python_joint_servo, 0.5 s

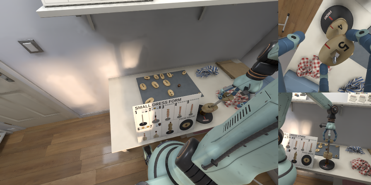R joints 58 10 109 -3 62 -59, 184 -362 283, -17 -1 -99, 98 4 -17, 81, tips 0 -47 147, 44 23 146, -44 23 146. Torso joints 285. Base. Camera 41 194 725, 55 -13 -82, -22 -97 0
arm.servo_j([1.017, 0.169, 1.904, -0.049, 1.079, -1.036])
arm.gripper.move(0.081)
arm.move_thumb(0.000, -0.047, 0.147)
arm.move_index(0.044, 0.023, 0.146)
arm.move_middle(-0.044, 0.023, 0.146)
torso.move(0.285)
base.move(0.000, 0.000, 0.000)

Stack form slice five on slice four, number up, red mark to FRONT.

arm.servo_j([1.218, 0.136, 2.081, 0.405, 0.858, -1.516])
arm.gripper.move(0.066)
arm.move_thumb(0.000, -0.047, 0.146)
arm.move_index(0.039, 0.023, 0.146)
arm.move_middle(-0.039, 0.022, 0.146)
